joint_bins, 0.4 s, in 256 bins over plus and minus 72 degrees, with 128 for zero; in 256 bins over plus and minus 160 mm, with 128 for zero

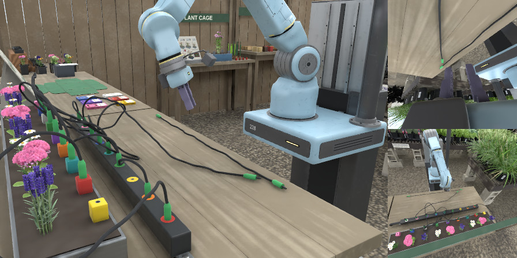R joints 11 34 21 106 -12 67 25, 495 79 155, -29 24 -93, -63 -78 -1, 24. Torso joints 515. Base. Camera 886 799 352, -47 -83 -30, -87 49 0

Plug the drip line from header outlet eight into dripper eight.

124 146 137 133 159 115 135 84 128 128 128 128
